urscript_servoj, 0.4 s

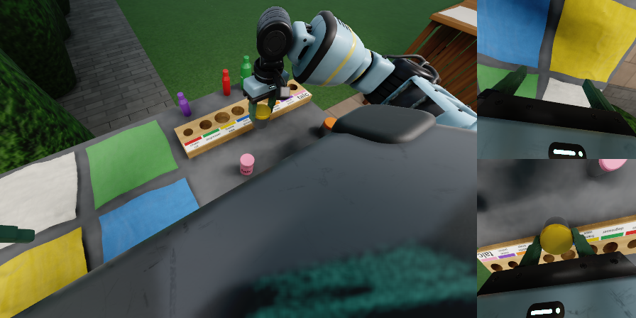R joints 90 55 -56 116 81 -106 55, 452 -287 921, -1 0 -100, 1 100 0, 57. L joints 118 74 -78 129 98 -99 56, 379 331 984, 0 0 -100, 1 100 0, 110. Torso joints 399. Base. Head -31 61. Camera 173 -34 1286, 42 -25 -87, -52 -85 0
servoj([1.5640, 0.9676, -0.9731, 2.0237, 1.4157, -1.8567, 0.9596]) # right
rq_move(124) # right
servoj([2.0601, 1.2947, -1.3685, 2.2579, 1.7060, -1.7327, 0.9691]) # left
rq_move(0) # left
set_torso([0.399])
set_base([0.000, 0.000, 0.0000])
set_head([-0.5462, 1.0609])

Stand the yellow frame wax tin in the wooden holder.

servoj([1.7427, 0.7480, -1.1516, 1.7231, 1.3860, -1.8039, 0.9132]) # right
rq_move(140) # right
servoj([2.0568, 1.2960, -1.3704, 2.2581, 1.7037, -1.7292, 0.9676]) # left
set_torso([0.400])
set_base([0.000, 0.000, -0.0001])
